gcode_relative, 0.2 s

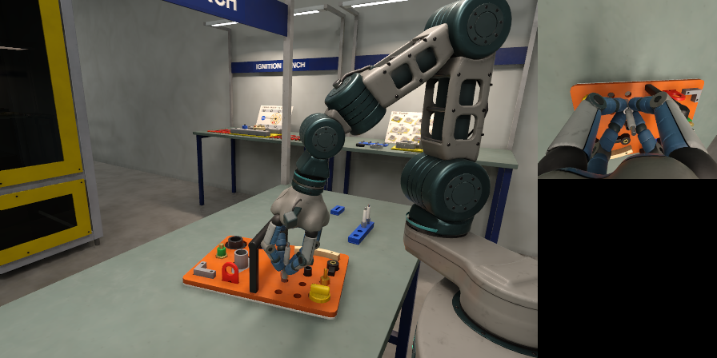R 422 57 89, 20 5 -98, 86 -49 15, 11, tips 0 -14 157, 16 0 156, 0 16 157, -14 0 157. Base. Camera 131 551 413, 55 -80 -26, -82 -57 1

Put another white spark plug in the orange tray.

G91 G1 X6.5 Y2.5 Z-14.3 A0.0 B0.0 C0.0 S0.0
